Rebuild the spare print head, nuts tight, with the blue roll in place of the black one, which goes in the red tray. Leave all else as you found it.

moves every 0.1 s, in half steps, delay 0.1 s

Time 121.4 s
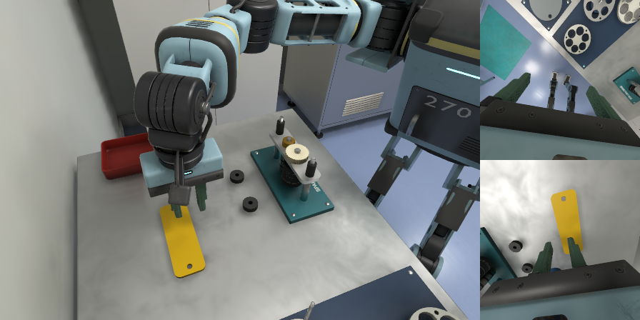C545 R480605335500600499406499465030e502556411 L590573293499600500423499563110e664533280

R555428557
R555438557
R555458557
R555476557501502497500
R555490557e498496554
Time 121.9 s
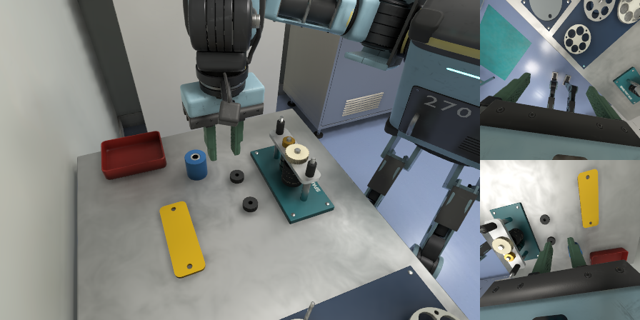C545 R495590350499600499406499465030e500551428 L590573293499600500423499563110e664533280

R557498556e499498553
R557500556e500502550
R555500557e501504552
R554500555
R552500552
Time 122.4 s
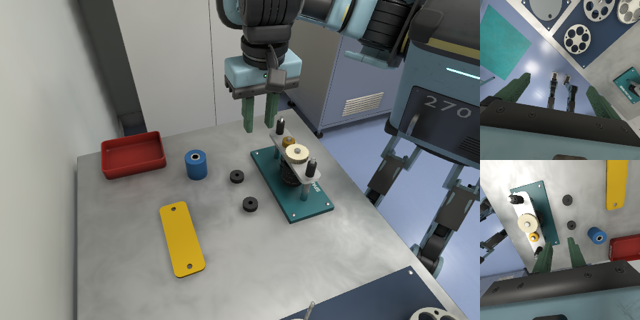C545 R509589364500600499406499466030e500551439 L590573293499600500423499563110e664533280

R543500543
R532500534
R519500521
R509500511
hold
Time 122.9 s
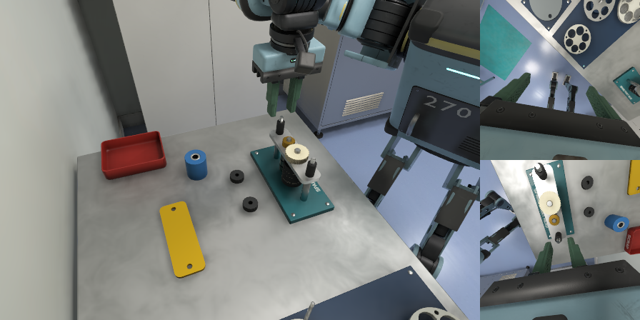C545 R519589375500600500406500466030e501553448 L590573293499600500423499563110e664533280

hold
hold
hold
hold
R502510499
R502522499
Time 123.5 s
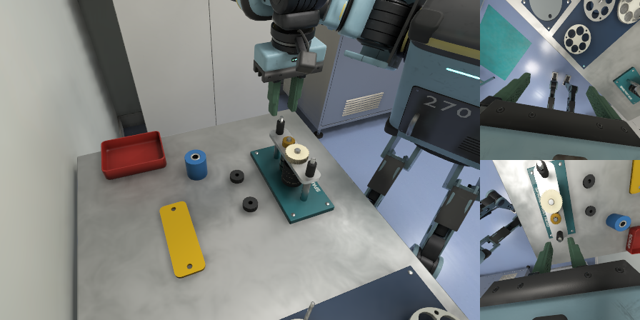C545 R519589375500600500406500466030e501553448 L590573293499600500423499563110e664533280

R500540500
R498550501
R500540500
R500524500
hold
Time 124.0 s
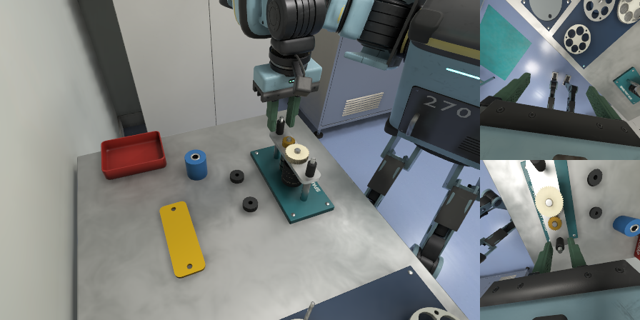C545 R519600375500600500406500466030e500557449 L590573293499600500423499563110e664533280

hold
hold
R500500500500500500470
hold
hold
hold
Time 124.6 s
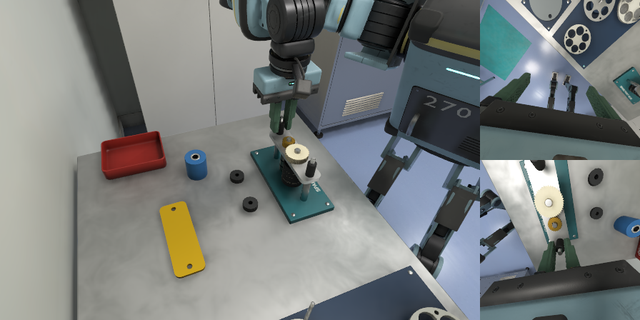C545 R519600375500600500406500466015e500557449 L590573293499600500423499563110e664533280

hold
hold
R500494500e502488503
R500484500e503486501
R500464500
R500448500
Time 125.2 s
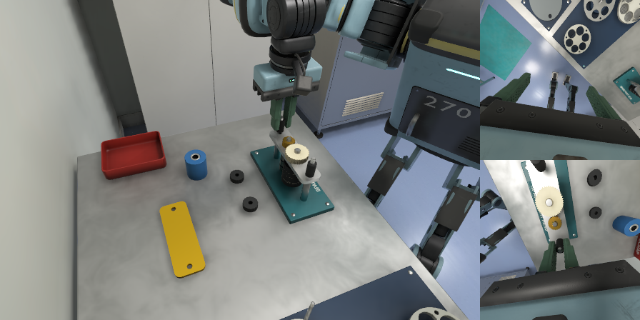C545 R519598375500600500406500466014e500555449 L590573293499600500423499563110e664533280

R499444498
R499448498
R496468493
R488490486
R476514471
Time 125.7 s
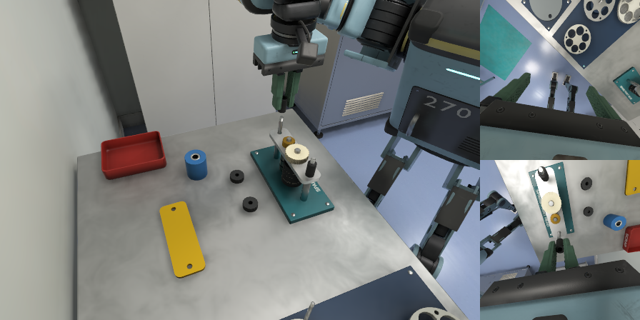C545 R518585374500600500406500466014e501551446 L590573293499600500423499563110e664533280

R464534457
R456552445e494506463
R453562440
R453566440
R456568445
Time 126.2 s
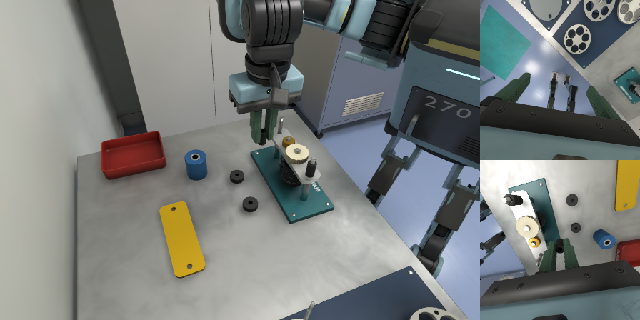C545 R507599359501600500406501466014e499554435 L590573293499600500423499563110e664533280

R464570457
R474568469
R486562483
R496554493
R499542498
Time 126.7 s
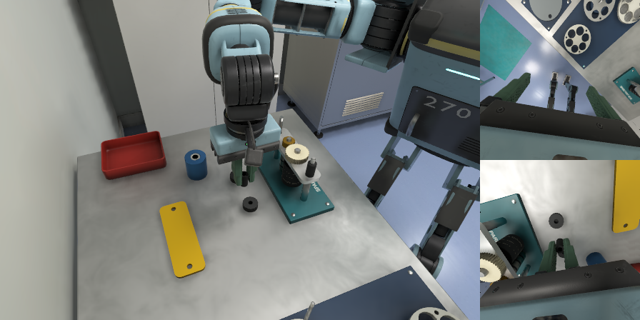C545 R501616352500600500406500466014e498561429 L590573293499600500423499563110e664533280

R500530500
R500518500
R500508500
R500504500500498500500
hold
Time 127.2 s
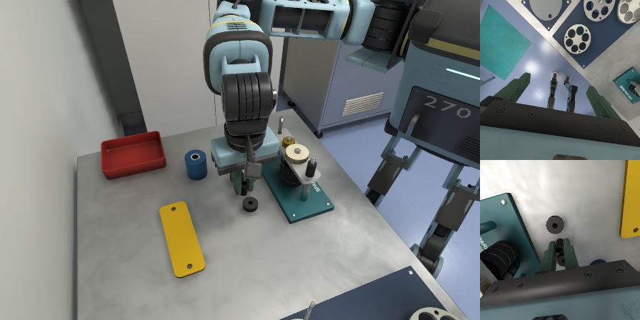C545 R500621352500600500406500466014e498563429 L590573293499600500423499563110e664533280

hold
R500502500500500500515
R500500500
hold
hold
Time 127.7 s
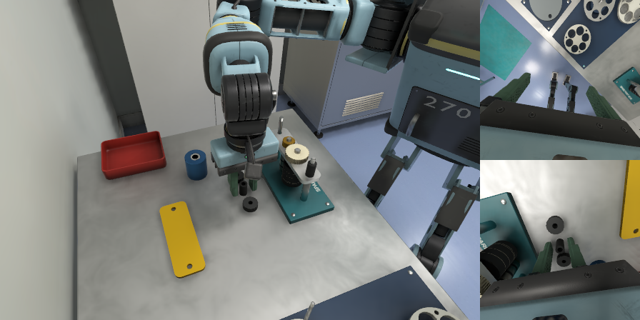C545 R500621352500600500406500465029e498563429 L590573293499600500423499563110e664533280

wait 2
R500494500
R500486500e500488500
R500464500e503480501
R503444498e503476498
R517430496e504472492
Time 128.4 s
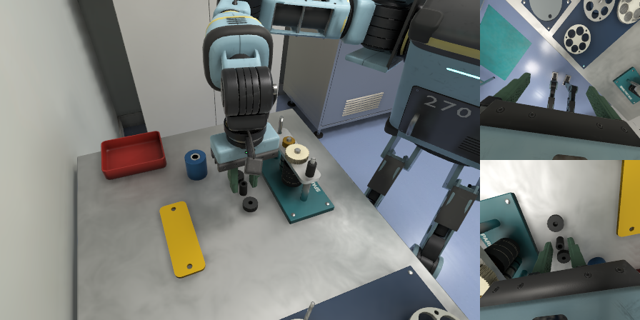C545 R501615352500600500406500465029e498559429 L590573293499600500423499563110e664533280

R532424493e507464488
R551422490
R566424487
R574430484
R575442483
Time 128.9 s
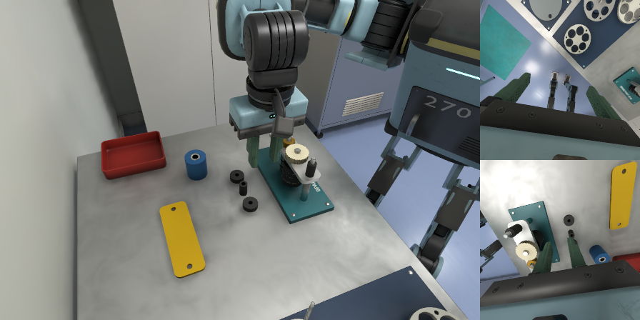C545 R513594349500600500406500465029e500550424 L590573293499600500423499563110e664533280

R569464485
R560484489
R543502493
R526512495499502498500
R511530498
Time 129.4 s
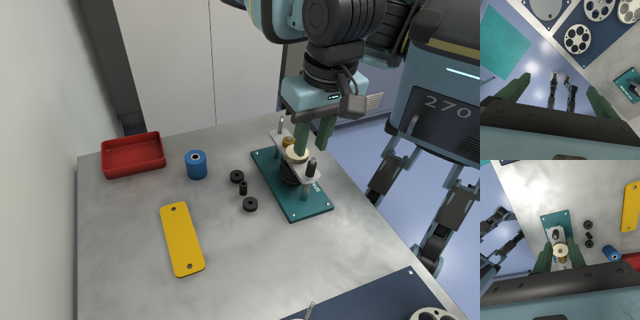C545 R529588346500600500406500465029e502546418 L590573293499600500423499563110e664533280

R503544501e497510502
R500548500e497510502
R500540500e496516501
R500528500
R500514500
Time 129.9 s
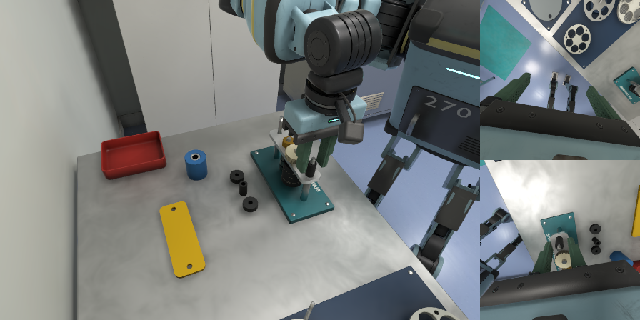C545 R530598346500600500406500466029e501549418 L590573293499600500423499563110e664533280

hold
hold
R500500500500500500470
hold
hold
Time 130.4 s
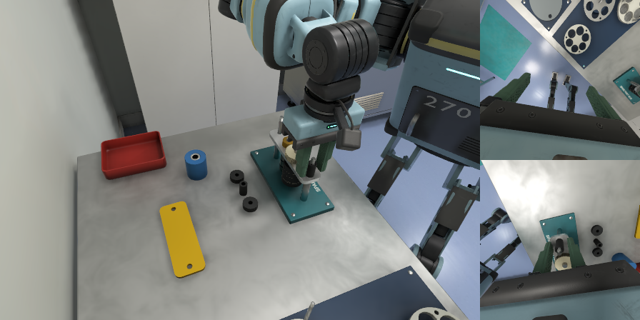C545 R530600346500600500406500466015e501550418 L590573293499600500423499563110e664533280

hold
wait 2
R500492500
R500480500
R499456498
R499440498
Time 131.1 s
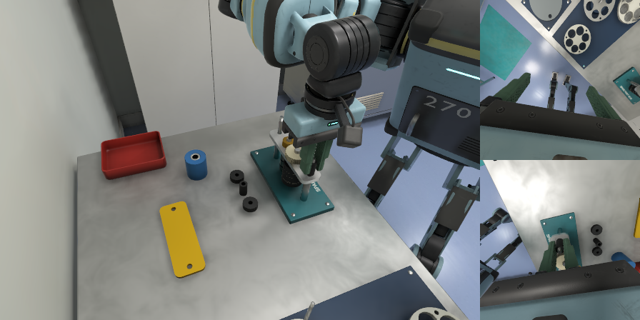C545 R530598346500600500406500466014e501550418 L590573293499600500423499563110e664533280

R499442498
R499458496
R504482481
R510502464
R516528444
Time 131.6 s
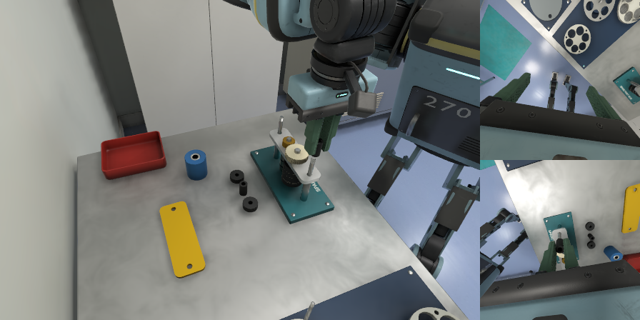C545 R530586343500600500406500466014e504545413 L590573293499600500423499563110e664533280

R518548430e517508436
R518564433
R515572447
R509576470
R504576488
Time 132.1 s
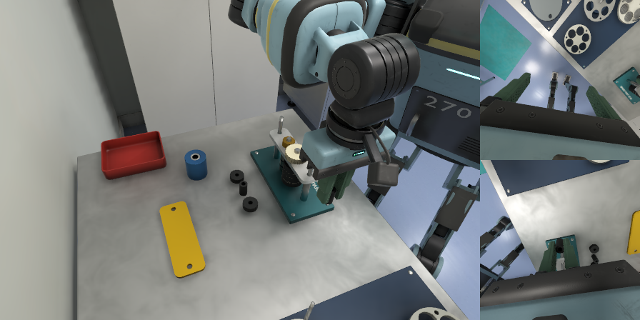C545 R534599328500600500406500466014e507549400 L590573293499600500423499563110e664533280

R502572496
R500566500
R500552500
R500540500
R501524502
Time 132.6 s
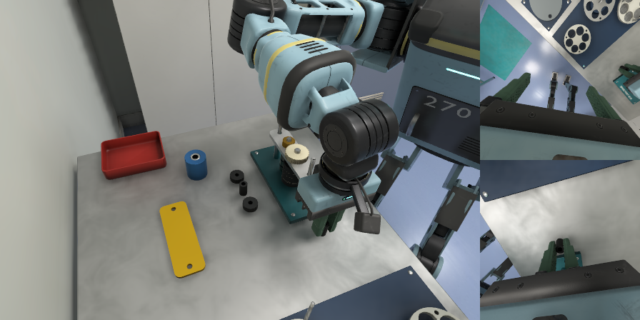C545 R535618326500600500406500466014e506558398 L590573293499600500423499563110e664533280

R501510502500498500500
R500504500
hold
hold
R500502500500500500515
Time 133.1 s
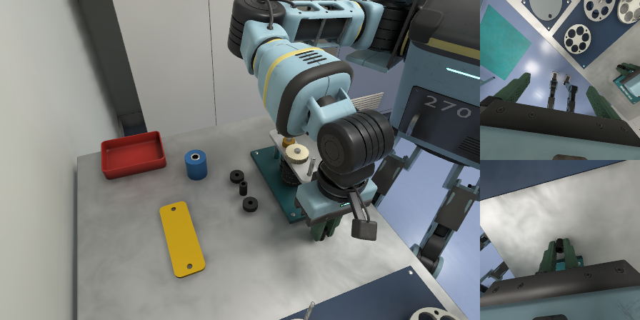C545 R535621326500600500406500466014e506560398 L590573293499600500423499563110e664533280

hold
R500500500
hold
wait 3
R500492500e500490500
R500480500e503484501
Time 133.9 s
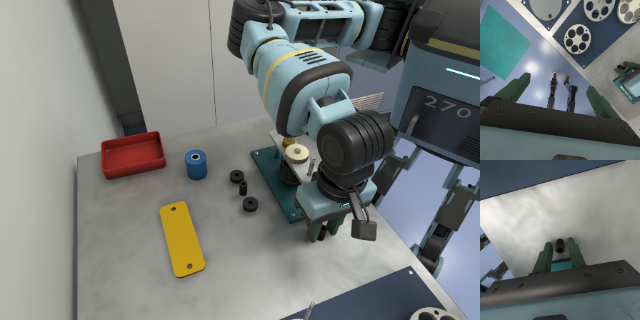C545 R535621326500600500406500466029e506559398 L590573293499600500423499563110e664533280

R500456500e504476499
R500432500500500500507e505466504
R498418504
R494416516
R487412535
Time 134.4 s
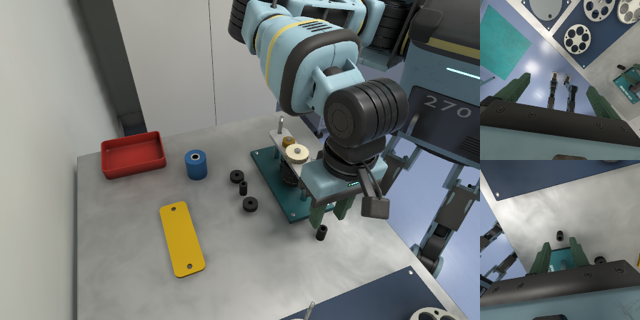C545 R535605327500600499406500465036e507550400 L590573293499600500423499563110e664533280

R480418557
R477436573
R475456582
R473478585e484496580
R473494583e485506582
